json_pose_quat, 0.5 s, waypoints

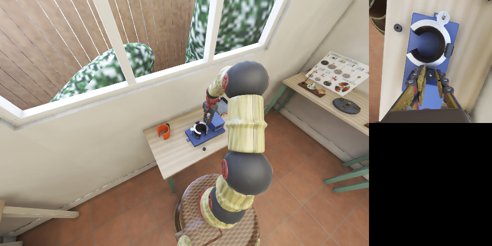R 538 -223 146, 1 0 -100, 93 36 1, 23. Camera 47 161 923, 55 -23 -80, -38 -93 0
{"arm": {"position": [0.538, -0.223, 0.146], "rotation": [0.003, 0.564, 0.826, 0.002], "gripper": 0.023}}

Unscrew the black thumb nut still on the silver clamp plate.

{"arm": {"position": [0.537, -0.223, 0.146], "rotation": [0.004, 0.309, 0.951, -0.002], "gripper": 0.033}}
